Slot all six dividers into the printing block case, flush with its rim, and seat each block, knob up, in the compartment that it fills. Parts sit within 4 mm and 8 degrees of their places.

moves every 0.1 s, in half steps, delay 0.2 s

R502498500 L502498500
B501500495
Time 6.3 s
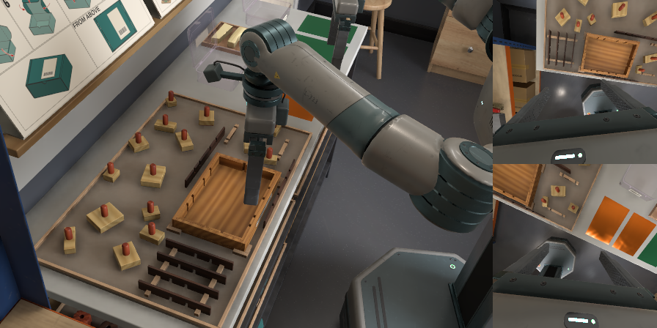C542 R568676555500600500507500600128e599622633 L516671433500600500506500600128e579617378

B503500482
B505499465
B507499450
B509498439
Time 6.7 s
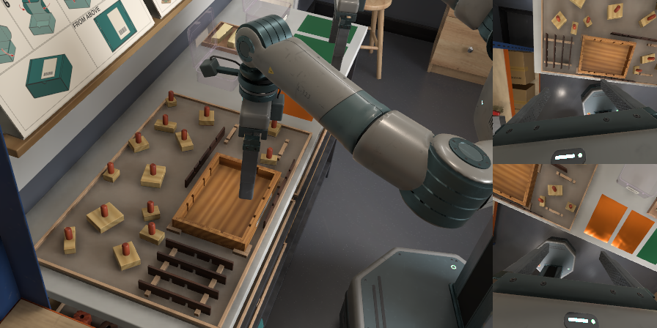C542 R570676558500600500510500599128e601622634 L513671439500600501510499600128e576617380

B510498434
B510498435
B509499441
B507499452
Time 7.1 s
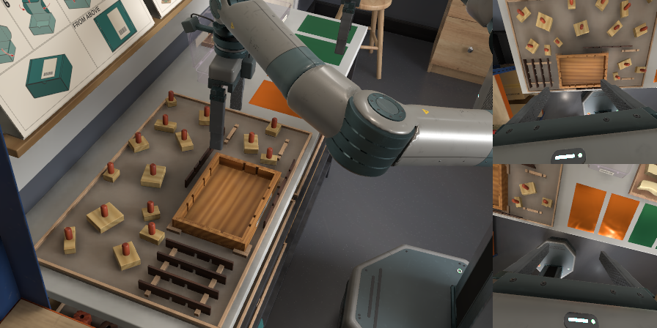C542 R578676578500600500526500597128e623622648 L503671469501600500526500597128e554617402

B505499467
B503499484
hold
hold
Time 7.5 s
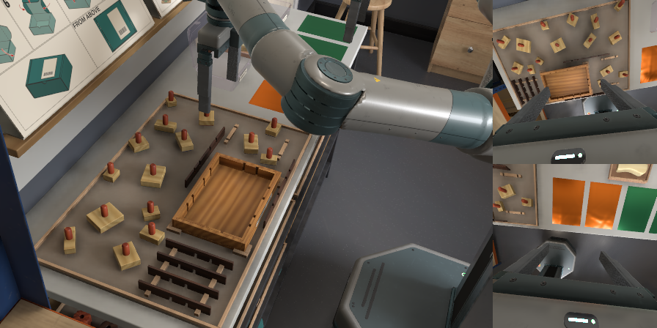C542 R588676594500600500541500591128e643622656 L498670498500600500540500592128e538617423

hold
hold
hold
L500508504500508500460
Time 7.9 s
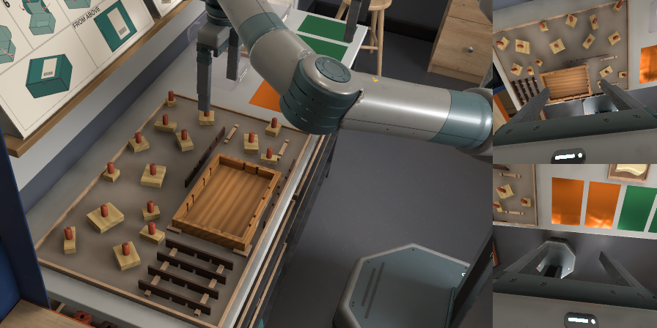C542 R588676594500600500541500591128e644622657 L497671498500600500540500592128e538617424

L501522506500520500460
L497546512500538500460
L496566520500554500460
L494580525500568500460
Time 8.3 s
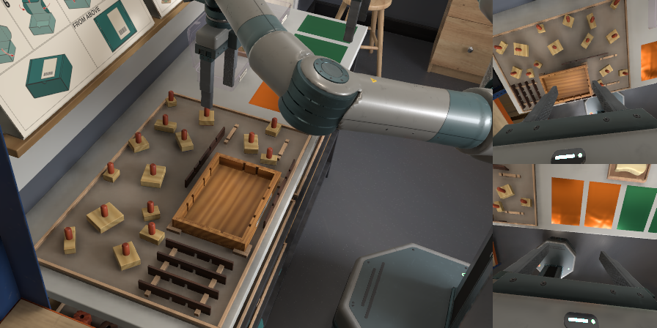C542 R588676594500600500541500591128e644622657 L497673499500600500547500588088e537618424

L493586527500574502465e484544526
L493588527500574502500
L493588527500574502500
L493590529500576500500
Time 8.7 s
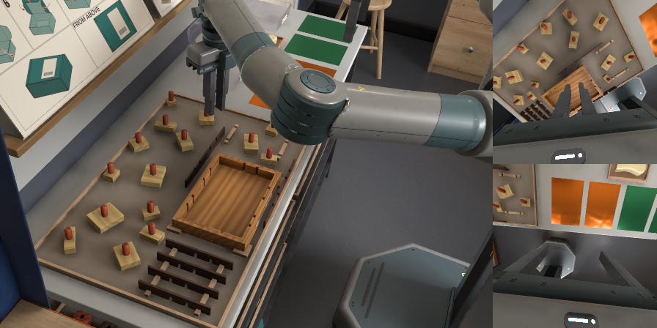C542 R588676594500600500541500591128e643622657 L496688503500600500579500562020e535625427

L493590529500576500500
L493590529500576500500
L493588529502574500500e491548533
L491584531502572502500e491544537
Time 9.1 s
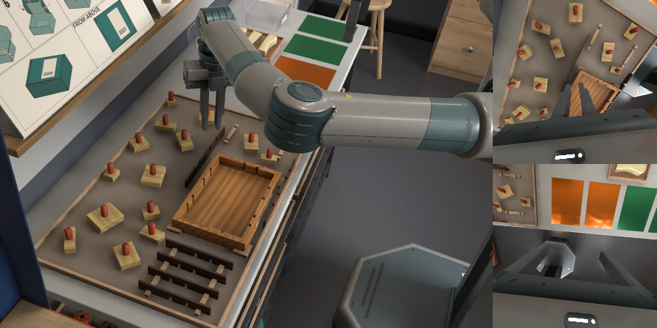C542 R588676594500600500541500591128e643622657 L494704508501600499598500519020e533634432

L491576529502568502500e493538537
L493554529500554502500e493532537
L494530523500536502500
L498510516500520502500
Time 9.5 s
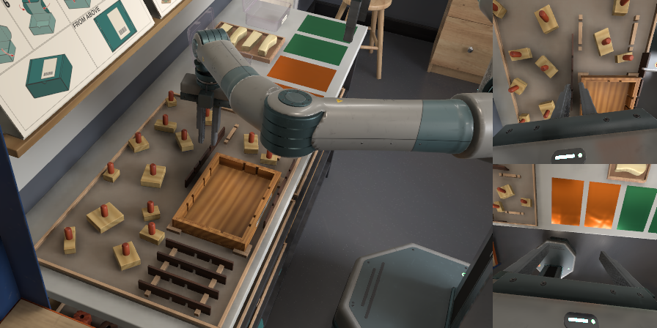C542 R588676594500600500541500591128e643622657 L492718513501600500598499480020e531642438

hold
hold
hold
hold
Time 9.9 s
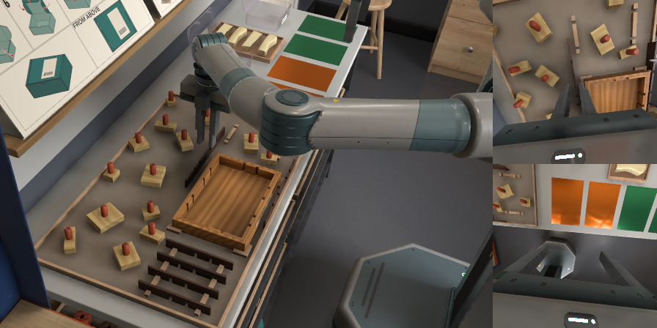C542 R588676594500600500541500591128e643622657 L491722517500600500593500463020e531644442

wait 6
L502496498
hold
hold
hold
L504510502
L504524502500500498500
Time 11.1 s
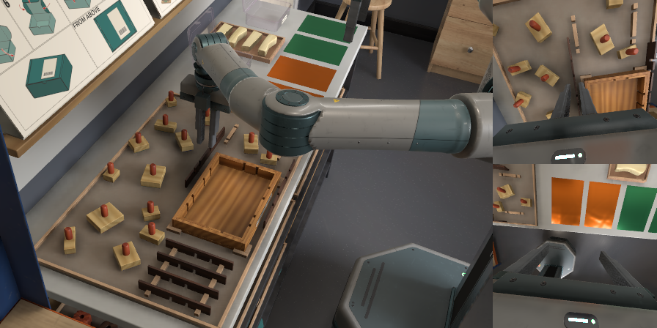C542 R588676594500600500541500591128e643622657 L491722517500600500593500463020e531644441

L504540502
L502544500
L502542500
L502534500
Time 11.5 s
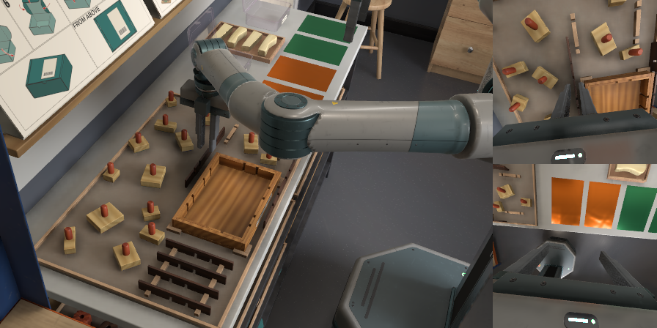C542 R588676594500600500541500591128e643622657 L492727517501600500593499463020e531647442

L502520500
L502510500
hold
hold
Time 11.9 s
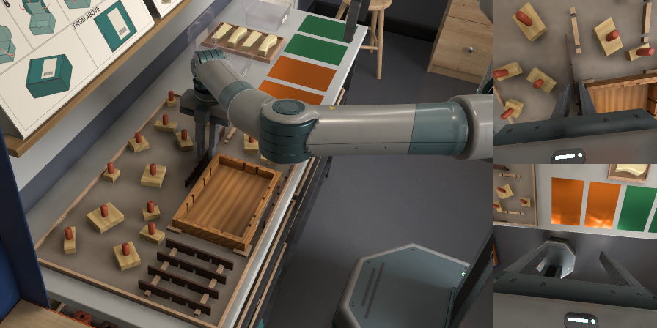C542 R588676594500600500541500591128e643622657 L492733517501600500593499463020e531650443

hold
L502498500502500500479
hold
hold
hold
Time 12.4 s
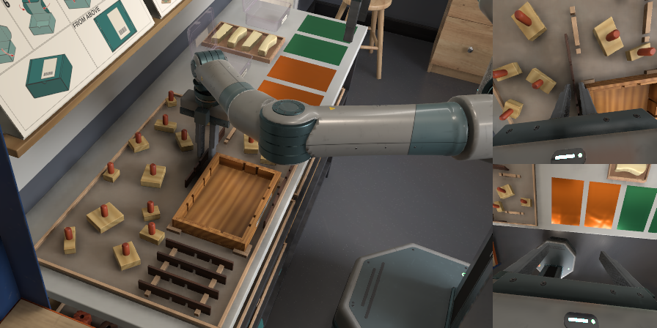C542 R588676594500600500541500591128e643622657 L492733517501600500593499463009e531651443

L502496498
L502488498
L502474498
Re498500498 L503452494e500472498
L508434483
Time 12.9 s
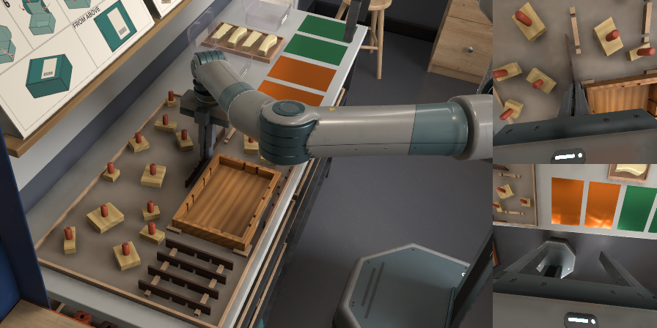C542 R588676594500600500541500591128e643622657 L492733517501600500593499463004e531651442

L520426454
L531434423498498500500
L538456398
L543476387
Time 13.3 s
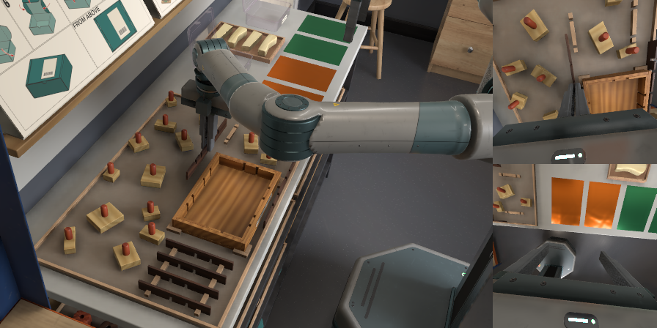C542 R588676594500600500541500591128e644622657 L493723514500600501593500463004e531645438

L545494383e533496388
L545502385e540498390
L540514398e537502408
L534524416500498500500
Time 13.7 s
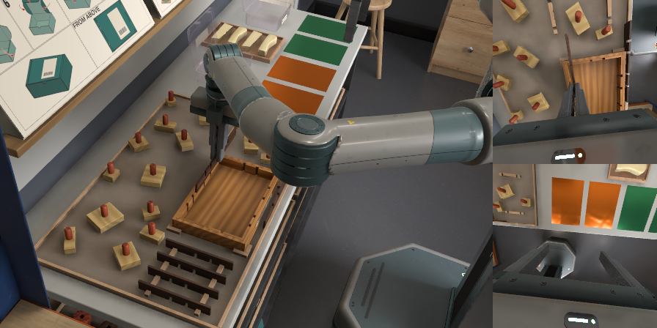C542 R588676594500600500541500591128e644622657 L500717495500600500593500464004e536642418

L521526448
L512524475
L505516493
hold
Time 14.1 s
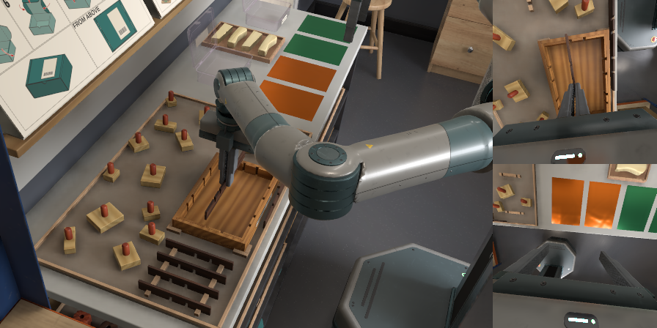C542 R588676594500600500541500591128e644622657 L506721479500600501594501465004e542643402

hold
hold
hold
hold
L502498500
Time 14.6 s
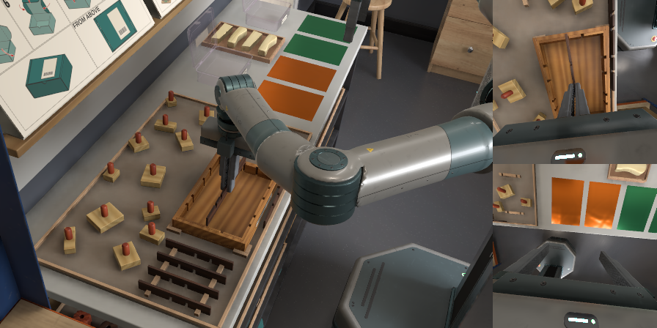C542 R588676594500600500541500591128e644622657 L506723478500600500594500465004e542644402

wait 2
L502500502
L502502502500500498500
L502506502
L502508502
L502512502
L502514500
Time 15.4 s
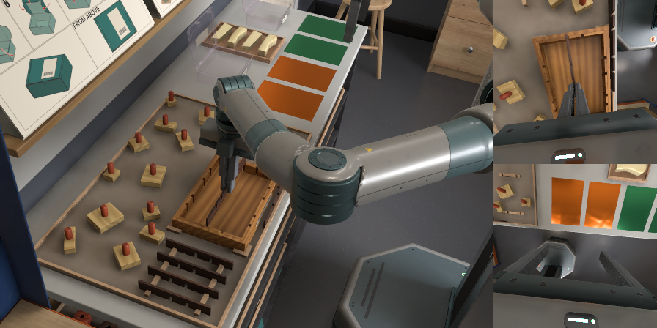C542 R588676594500600500541500591128e644622657 L506724479501600500594499465004e542644402

L502520500
L502524500
L502524500
L502518500
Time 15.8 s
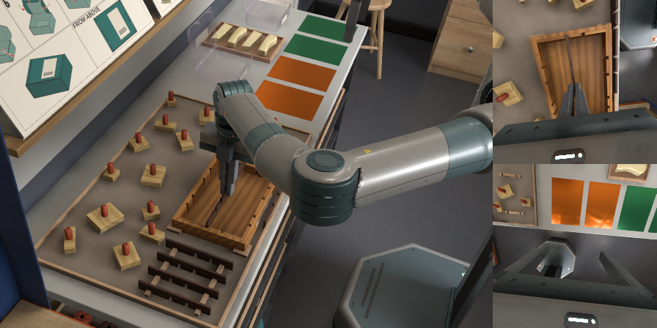C542 R588676594500600500541500591128e644622657 L506728479501600500594499465004e542646403

L502512500
L502506500
hold
hold
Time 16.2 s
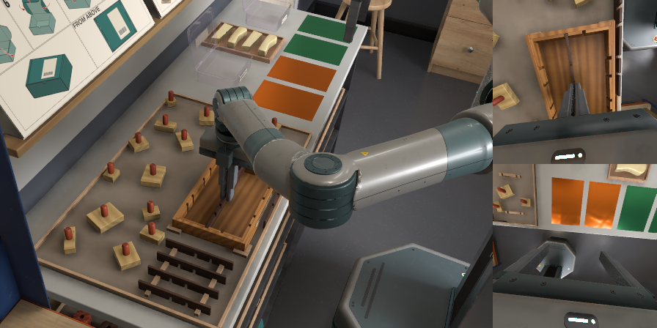C542 R588676594500600500541500591128e644622657 L506731479501600500594499465004e542647403

L502500500500500500510
hold
hold
hold
L502492500
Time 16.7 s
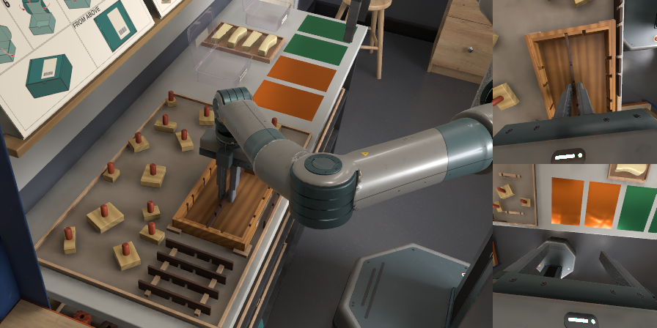C542 R588676594500600500541500591128e644622657 L506732478501600500594499465014e542648403

L502482500
L509466507
L524450516
L547448534
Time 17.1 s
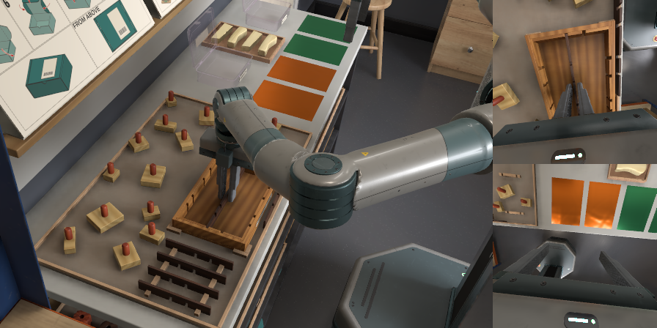C542 R588676594500600500541500591128e644622657 L506731478501600500594499465014e542647403

L573462553e488482523
L593478567500500500506e483486534
L602490575e478494546
L606496576500500500500e475498559
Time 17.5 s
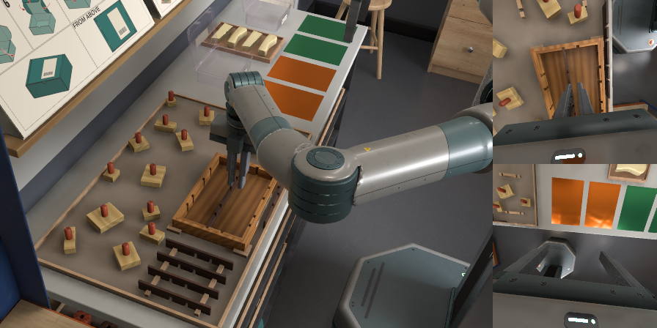C542 R588676594500600500541500591128e644622657 L513723484500600500594500465014e541644404

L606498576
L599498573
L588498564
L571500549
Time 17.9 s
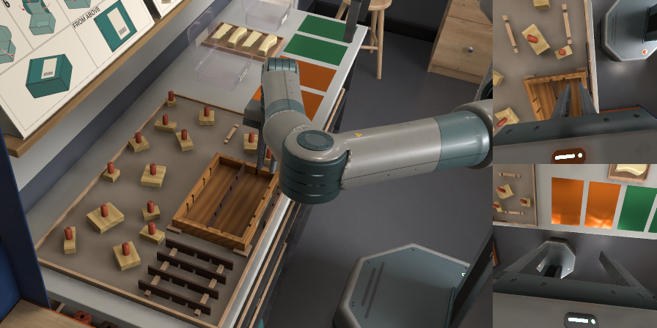C542 R588676594500600500541500591128e644622657 L531722497500600500594500465020e537643413

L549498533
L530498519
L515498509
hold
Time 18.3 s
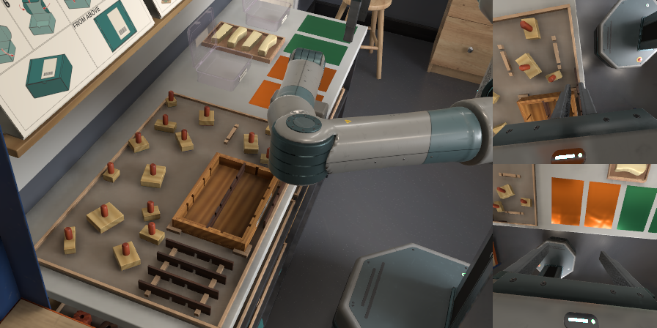C542 R588676594500600500541500591128e644622657 L545722507500600500594500465020e534644423

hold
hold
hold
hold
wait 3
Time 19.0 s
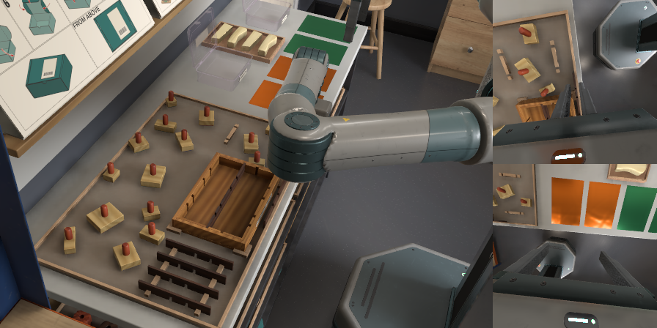C542 R588676594500600500541500591128e644622657 L546722508500600500594500465020e534644425

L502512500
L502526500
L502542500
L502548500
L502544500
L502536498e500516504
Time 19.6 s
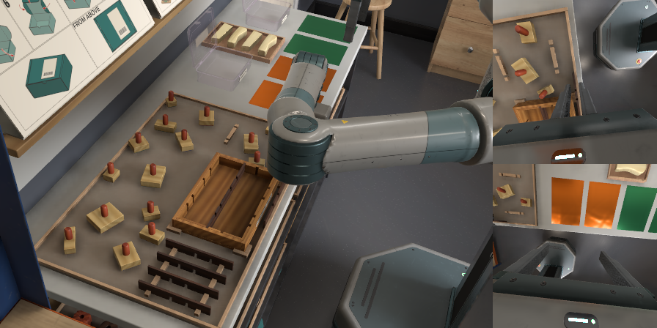C542 R588676594500600500541500591128e644622657 L546726508500600500594500465020e534646425

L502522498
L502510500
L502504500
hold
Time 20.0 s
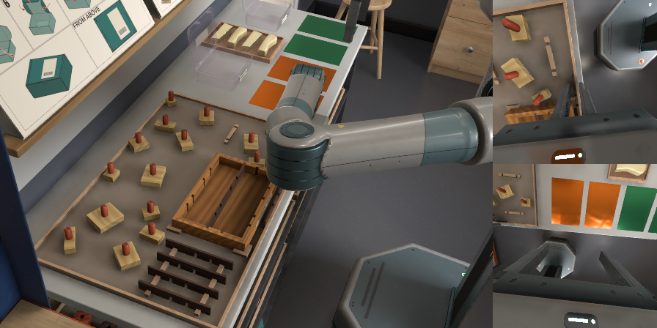C542 R588676594500600500541500591128e644621657 L546733508500600500594500465020e534650426

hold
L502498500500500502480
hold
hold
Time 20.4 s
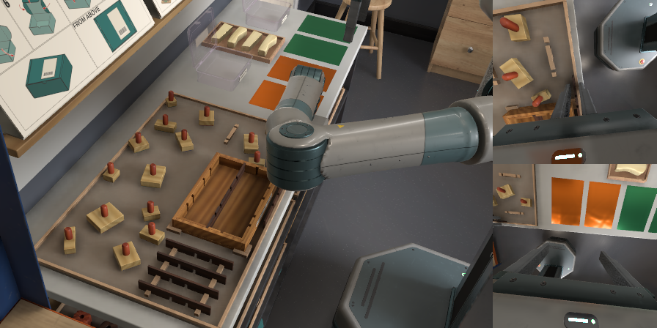C542 R588676594500600500541500591128e644621657 L546734508500600500594500465020e534650426

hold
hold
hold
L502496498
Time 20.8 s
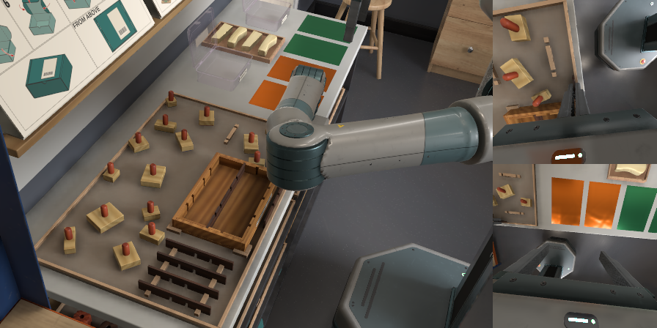C542 R588676594500600500541500591128e644621657 L546734508500600500594500465004e534650426

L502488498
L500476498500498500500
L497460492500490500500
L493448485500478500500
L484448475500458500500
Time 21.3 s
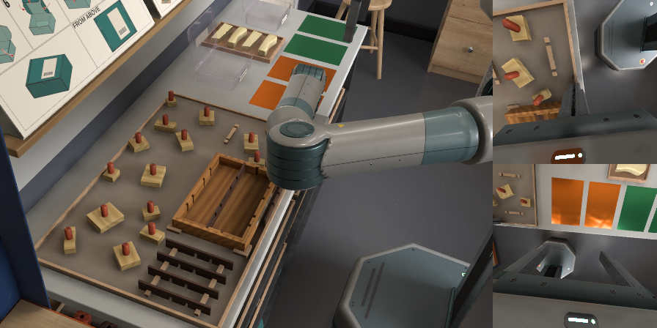C542 R588676594500600500541500591128e644621657 L546733508500600500594500465004e534649425

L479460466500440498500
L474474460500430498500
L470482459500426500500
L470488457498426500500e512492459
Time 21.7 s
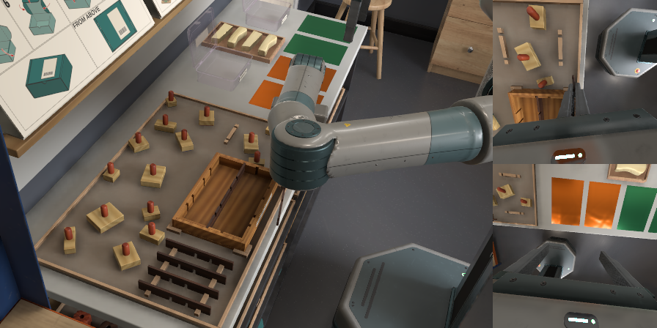C542 R588676594500600500541500591128e644621657 L544724504500600500599500487004e535645420

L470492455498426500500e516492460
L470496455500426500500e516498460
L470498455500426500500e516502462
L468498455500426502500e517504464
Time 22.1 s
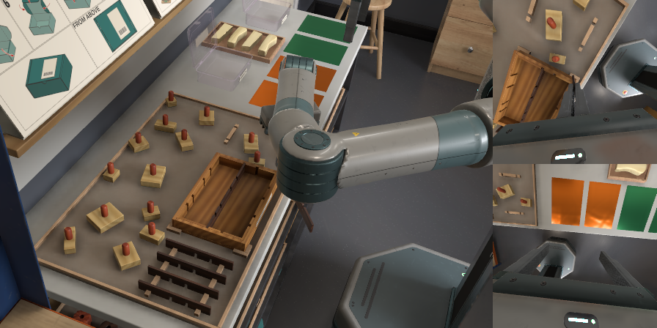C542 R588676594500600500541500591128e644622657 L538721497500600500594500533004e538644412

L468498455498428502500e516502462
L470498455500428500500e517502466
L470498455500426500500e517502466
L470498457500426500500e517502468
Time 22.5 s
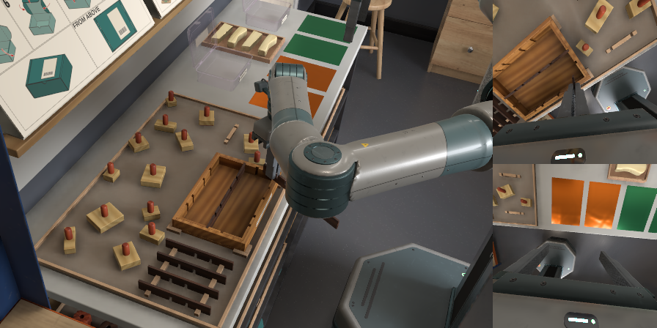C542 R588676594500600500541500591128e644622657 L533721490500600500573500568004e541644405

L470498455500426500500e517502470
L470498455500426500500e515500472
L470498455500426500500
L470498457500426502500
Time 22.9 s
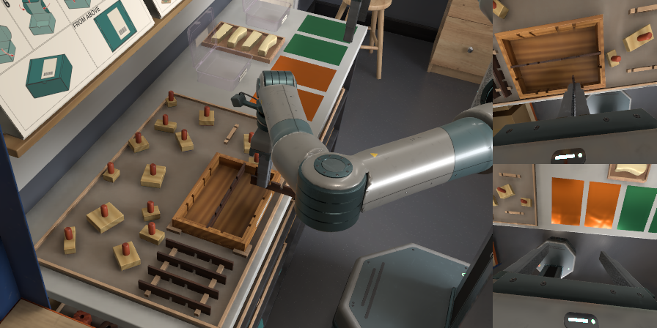C542 R588676594500600500541500591128e644622657 L526721481500600500530500596004e544644398

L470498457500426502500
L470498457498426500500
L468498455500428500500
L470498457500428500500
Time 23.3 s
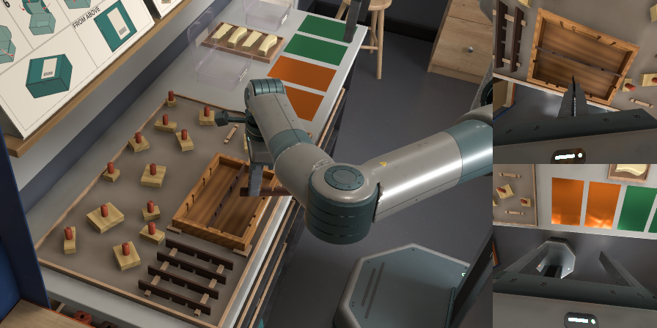C542 R588676594500600500541500591128e644622657 L520721473500600500483500599004e548645393

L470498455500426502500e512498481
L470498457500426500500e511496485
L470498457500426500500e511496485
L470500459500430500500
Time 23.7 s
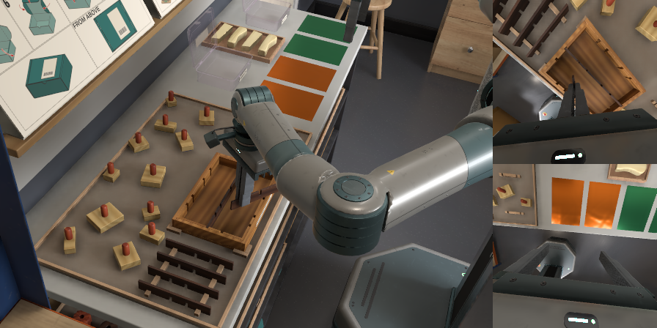C542 R588676594500600500541500591128e644622657 L514721465500600500441500581004e551645388

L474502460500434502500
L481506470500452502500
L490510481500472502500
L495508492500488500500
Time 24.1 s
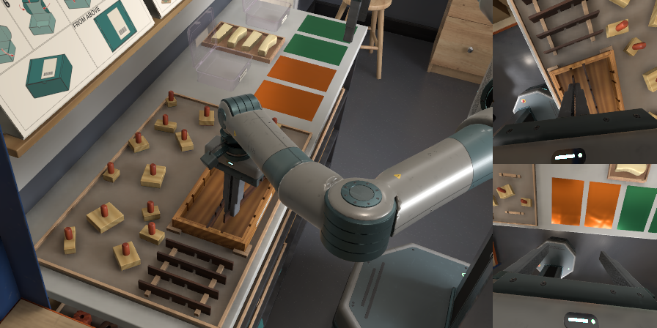C542 R588676594500600500541500591128e644622657 L508722457500600500412500547004e553645385

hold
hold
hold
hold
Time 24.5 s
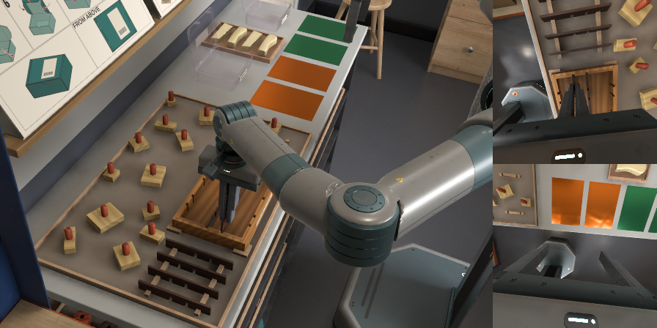C542 R588676594500600500541500591128e644622657 L506724455500600500406500535004e554646384

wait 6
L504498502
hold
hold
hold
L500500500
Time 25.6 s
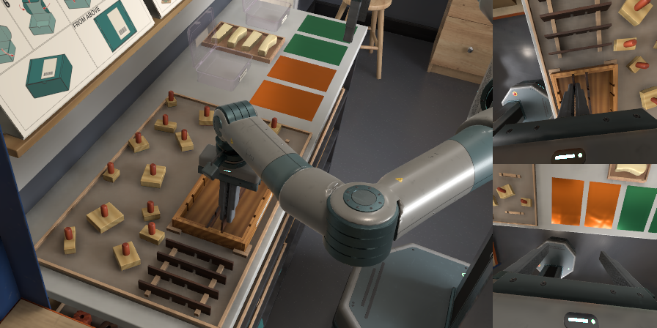C542 R588676594500600500541500591128e644622657 L507724455500600500406500535004e554646384

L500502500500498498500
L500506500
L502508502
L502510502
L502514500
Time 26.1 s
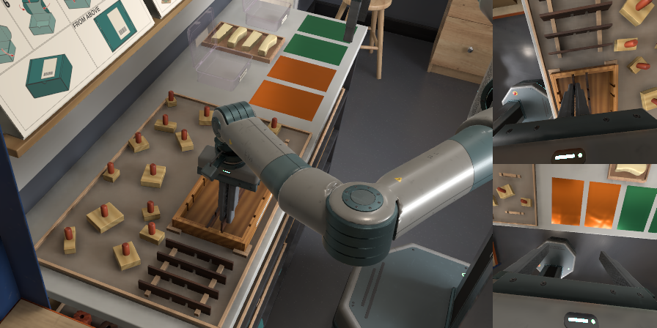C542 R588676594500600500541500591128e644622657 L506724455501600500406501535004e553646385

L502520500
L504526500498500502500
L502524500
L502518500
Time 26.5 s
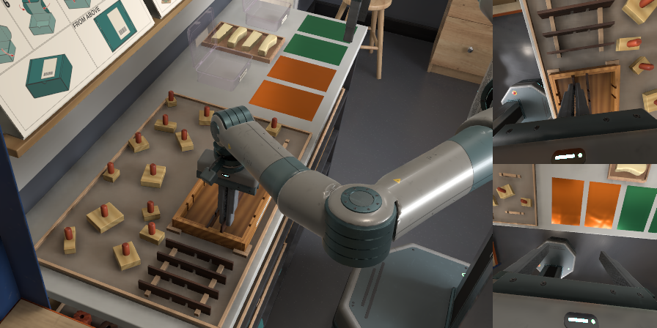C542 R588676594500600500541500591128e644622657 L506727455501600501406501535004e553647385

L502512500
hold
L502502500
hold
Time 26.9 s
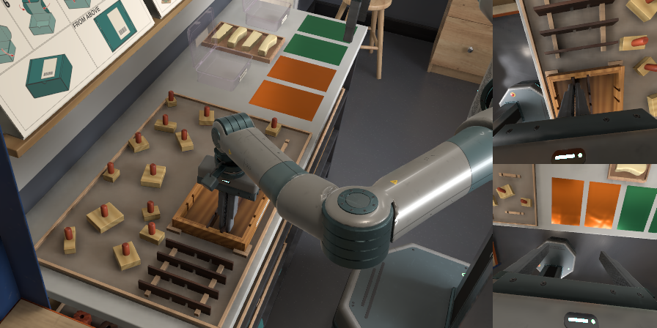C542 R588676594500600500541500591128e644622657 L506731455500600500406500535004e553648385

hold
L502500500500500500510
hold
hold
hold
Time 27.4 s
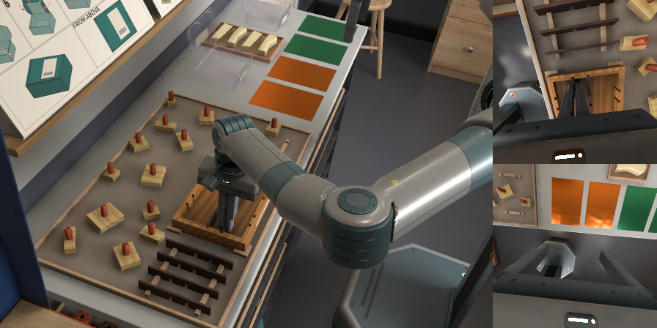C542 R588676594500600500541500591128e644622657 L506732455500600500406500535005e553649385

L502492500
L502480502
L500466498500506500500
L495450494500518500500
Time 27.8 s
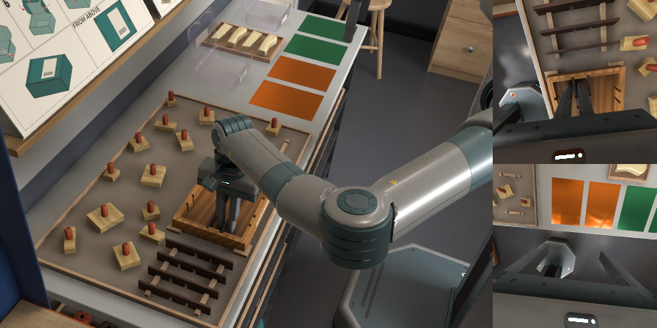C542 R588676594500600500541500591128e644622657 L506732455500600500406500535014e553649385

L487448489500534500500e500478498
L480456484500554500500e498480502
L474472478500568500508e494486503
L471482475500574500500
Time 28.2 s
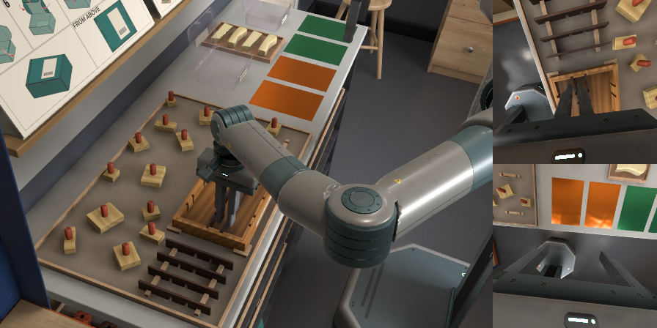C542 R588676594500600500541500591128e644622657 L505725454500600500410500544014e554646385

L467488473500576500500
L467492473500576500500
L467494473500576500500
L467496473500576502500
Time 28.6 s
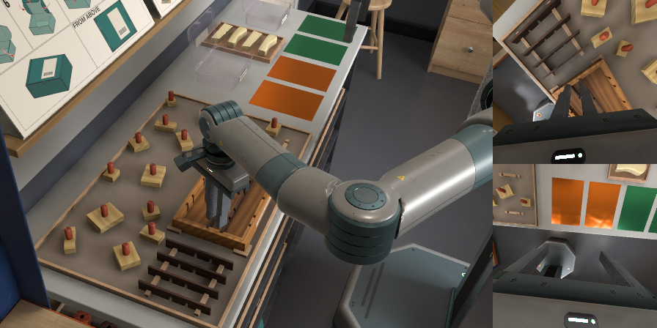C542 R588676594500600500541500591128e644622657 L500721450500600500437500578022e554644384

L467498473498576502500
L467500473498576502500
L467500473498574500500e489498511
L467500473500572500500e491496511
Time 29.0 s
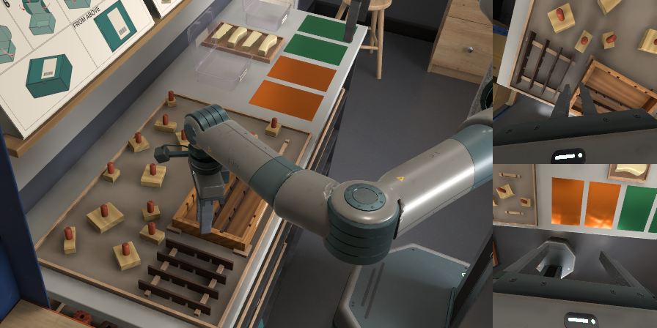C542 R588676594500600500541500591128e644622657 L493720445500600500480500598022e554645385

L472502479500562500500
L482504484500544502500
L491504491500526502500
hold
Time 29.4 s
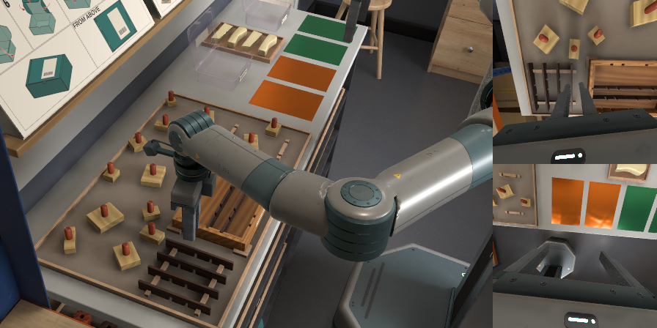C542 R588676594500600500541500591128e644622657 L487721440501600500524500597022e552645386

L500500498
hold
hold
hold
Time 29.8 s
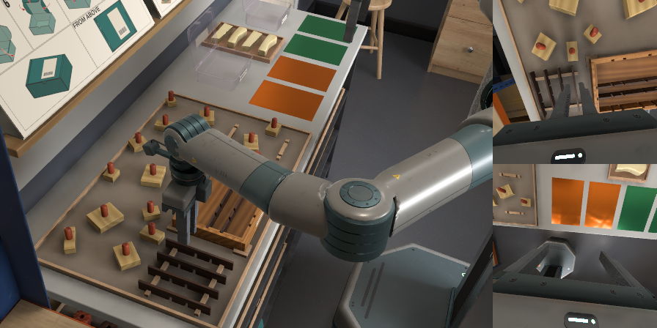C542 R588676594500600500541500591128e644622657 L486722439500600500535500594022e552645386

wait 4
L502510502
L502524502
L502538502
L502544502
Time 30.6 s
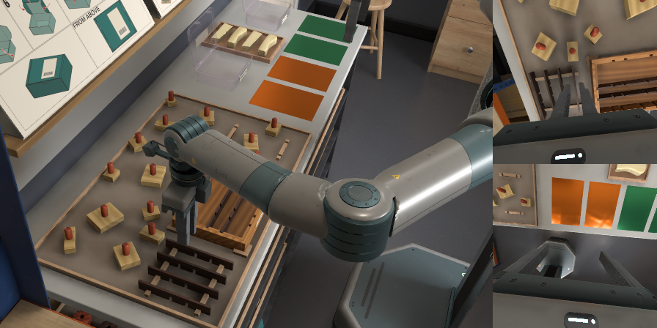C542 R588676594500600500541500591128e644622657 L485723439500600500535500594022e552645386

L502542502
L502534502
L502520500
L502510500
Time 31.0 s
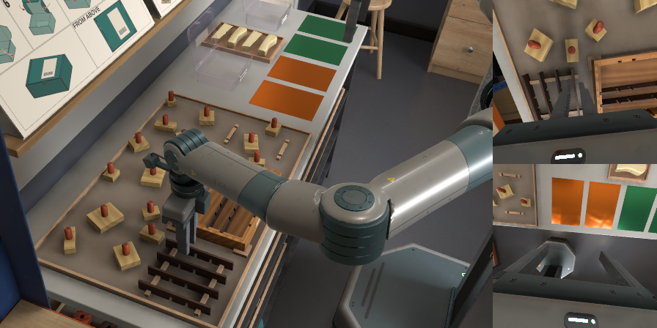C542 R588676594500600500541500591128e644622657 L485731439500600500535500594022e552648387

hold
hold
hold
L502496502498500500478
hold
